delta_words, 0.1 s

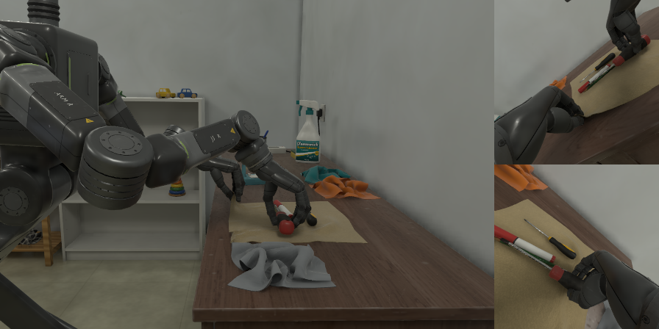R 86 279 841, 0 100 0, 100 0 6, 26, tips 14 26 124, 21 67 126, 4 68 125, -12 65 122, -28 65 109. L -29 285 1043, 34 94 1, -94 35 -3, 0, tips 15 -42 125, 21 -54 127, 3 -48 126, -13 -47 122, -27 -49 110. Base. Camera 1108, 0 18 98, 100 -1 0

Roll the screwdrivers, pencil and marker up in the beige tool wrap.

R right 1 down 4 close 15t500529490i499484495m501493497r500496499l500501500 L right 0t501477491i498515494m501507496r500499500l500500500 B500500500
